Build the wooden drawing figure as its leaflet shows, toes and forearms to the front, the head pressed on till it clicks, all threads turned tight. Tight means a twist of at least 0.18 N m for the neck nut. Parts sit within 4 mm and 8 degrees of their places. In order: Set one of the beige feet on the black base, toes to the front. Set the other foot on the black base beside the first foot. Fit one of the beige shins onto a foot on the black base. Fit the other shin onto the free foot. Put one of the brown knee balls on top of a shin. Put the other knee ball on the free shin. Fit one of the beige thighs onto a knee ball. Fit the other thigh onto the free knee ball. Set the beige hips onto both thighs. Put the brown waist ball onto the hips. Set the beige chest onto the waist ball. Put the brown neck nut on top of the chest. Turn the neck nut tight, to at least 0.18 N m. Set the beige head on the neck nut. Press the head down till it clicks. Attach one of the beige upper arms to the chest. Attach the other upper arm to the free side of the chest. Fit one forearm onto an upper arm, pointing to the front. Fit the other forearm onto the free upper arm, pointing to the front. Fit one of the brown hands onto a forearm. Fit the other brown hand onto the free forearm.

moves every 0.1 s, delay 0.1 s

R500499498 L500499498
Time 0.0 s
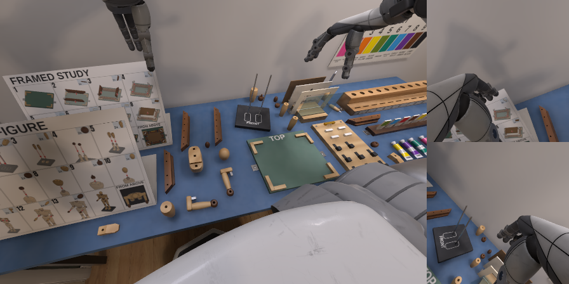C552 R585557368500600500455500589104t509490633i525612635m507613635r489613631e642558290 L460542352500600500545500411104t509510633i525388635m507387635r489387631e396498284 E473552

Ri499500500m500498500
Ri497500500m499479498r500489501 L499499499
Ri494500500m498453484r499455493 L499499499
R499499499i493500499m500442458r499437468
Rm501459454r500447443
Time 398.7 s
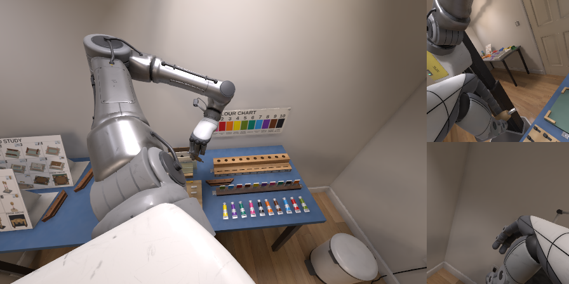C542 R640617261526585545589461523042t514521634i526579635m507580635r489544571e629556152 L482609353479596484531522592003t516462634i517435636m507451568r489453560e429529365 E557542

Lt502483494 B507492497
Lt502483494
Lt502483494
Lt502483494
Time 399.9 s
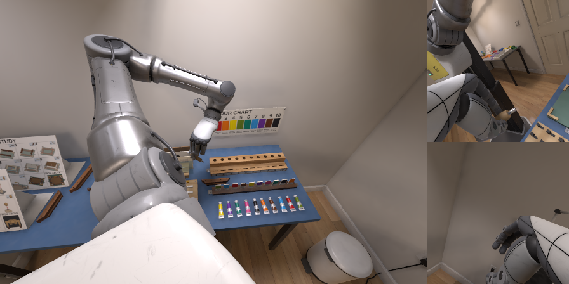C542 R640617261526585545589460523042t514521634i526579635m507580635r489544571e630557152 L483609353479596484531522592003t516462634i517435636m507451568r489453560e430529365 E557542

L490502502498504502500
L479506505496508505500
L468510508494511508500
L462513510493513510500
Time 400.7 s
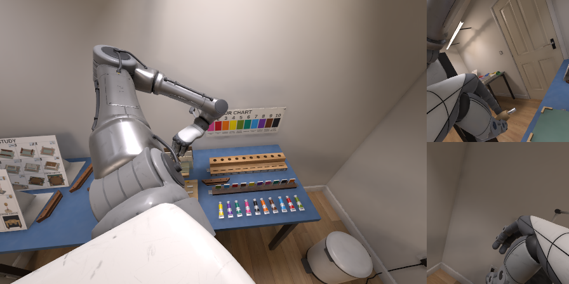C542 R641617261526585545589460523042t514521634i526579635m507580635r489544571e630556152 L460616359457588478548543576003t516462634i517435636m507451568r489453560e430536366 E557542

L463512509493514510500e512497506
L463511509493514510500e515496507
L462512509493515510500e515499507
L460513510493516510500e514503507
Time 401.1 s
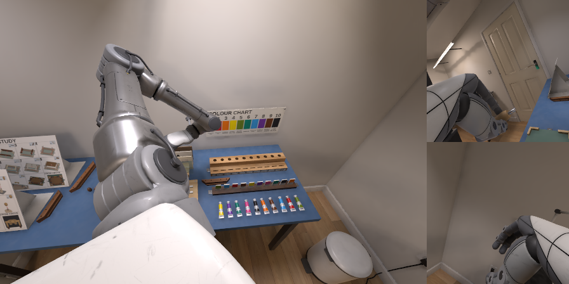C542 R641617261526585545589460523042t514521634i526579635m507580635r489544571e630557152 L442622364440577479555559558003t516462634i517435636m507451568r489453560e434536368 E557542

L458514510493516510500e511507506
L457514510492516511500e510512506
L456514510492517511500e507515505
L457514510492517511500e504516504
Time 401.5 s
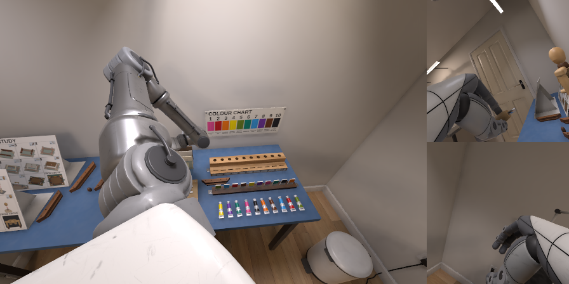C542 R641616261526585545589460523042t514521634i526579635m507580635r489544571e630556152 L424628369425565485556573538003t516462634i517435636m507451568r489453560e438540371 E557542

L457514509492516510500e503519503
L456515509492516510500
L456514510492517510500
L456514509492517510500
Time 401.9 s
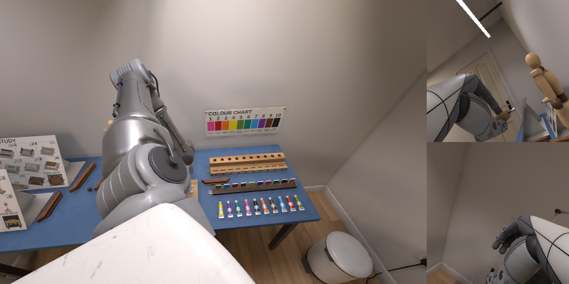C542 R641616261526585545589460523042t514521634i526579635m507580635r489544571e630556152 L406633374415552495551585517003t516462634i517435636m507451568r489453560e438548371 E557542

L461513510493515509500
L469511512494513508500
L481507515496509505500
L494503518498505502500
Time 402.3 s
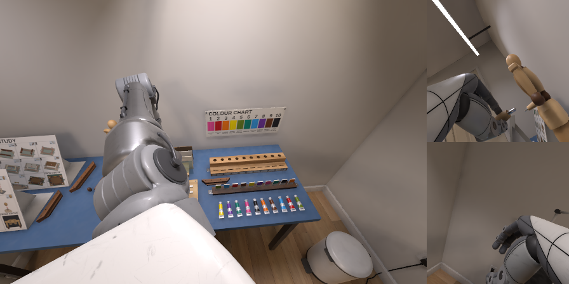C542 R641616261526585545589460523042t514521634i526579635m507580635r489544571e630556152 L394638380409542506542591500003t516462634i517435636m507451568r489453560e438556371 E557542

L501499517
L502499509
L501499502
hold
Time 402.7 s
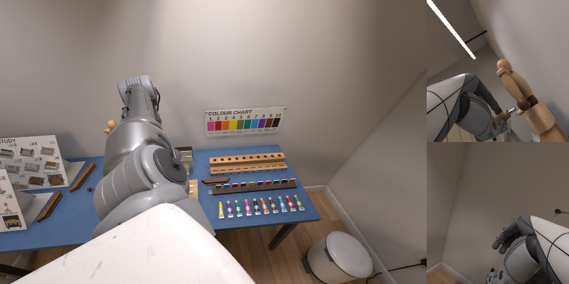C542 R641616261526585545589460523042t514521634i526579635m507580635r489544571e630556152 L394638385409542507542591499003t516462634i517435636m507451568r489453560e439556371 E557542

hold
hold
L499499500501501500500
L498500501501502500500t503482493
L499500502501502500500
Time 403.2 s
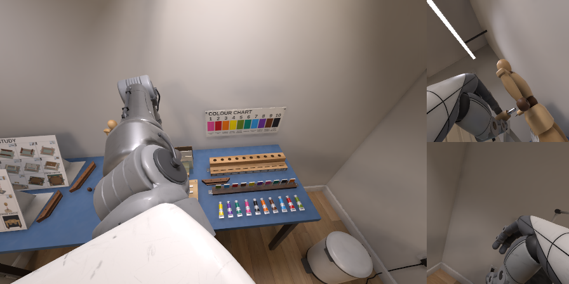C542 R641616261526585545589460523042t514521634i526579635m507580635r489544571e630556152 L394638385410542509542591500003t516462634i517434636m507451568r489453560e438556371 E557542

L500499502
L501499503
L501499503
L501499504
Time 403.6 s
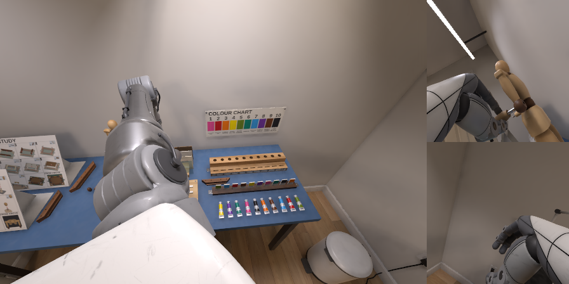C542 R641616261526585545589460523042t514521634i526579635m507580635r489544571e630556152 L394638387410542510542591500003t517462634i517434636m507451568r489453560e439556372 E557542

L501499503
hold
L500499499
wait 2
L500499502
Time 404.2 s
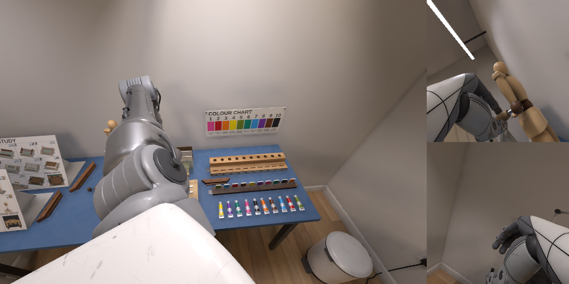C542 R641616261526585545589460523042t514521634i526579635m507580635r489544571e630556152 L394638388410542510542591500003t517462634i517434636m507451568r489453560e439556372 E557542

L501499505
L502499507
L502498506
L501498503
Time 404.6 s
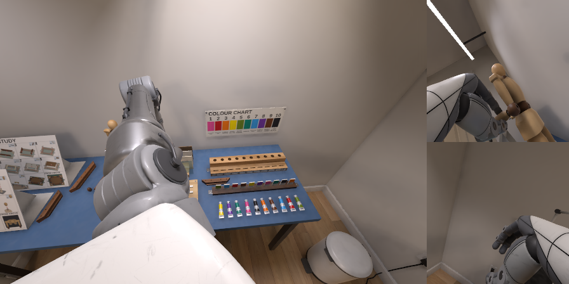C542 R641616261526585545589460523042t514521634i526579635m507580635r489544571e630556152 L395638391410542509542591500003t517462634i517434636m507451568r489453560e440557372 E557542

hold
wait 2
Lt501491497i501509497
L501499498t500499500i500501500
L503498498t500501500i500499500
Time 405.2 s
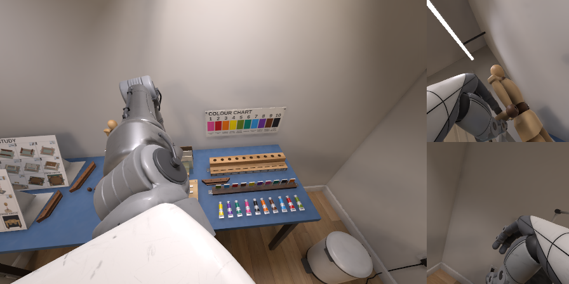C542 R641616261526585545589460523042t514521634i526579635m507580635r489544571e630556152 L395638391410542510542591500003t517462634i517434636m507451568r489453560e440556372 E557542

L506496498
L513492498t500501500i500499500
L521489496i500499500m500500501r500500501e510491504
L528487495501498498500t499505500i499496500m500500502r500502505e518486507
